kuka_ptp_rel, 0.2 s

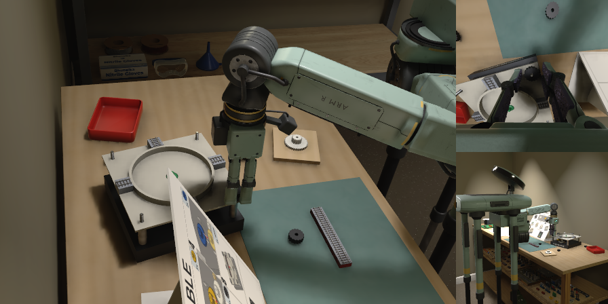R joints -75 103 74 103 73 102 154, 663 174 106, 0 0 -100, 9 100 0, 38. Torso joints 578. Base. Camera 883 787 703, -24 -74 -63, -97 25 7

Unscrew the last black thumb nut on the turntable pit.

PTP_REL {A1 0.01, A2 0.00, A3 0.05, A4 0.00, A5 0.01, A6 -0.02, A7 0.00}
GRIP(0.0)
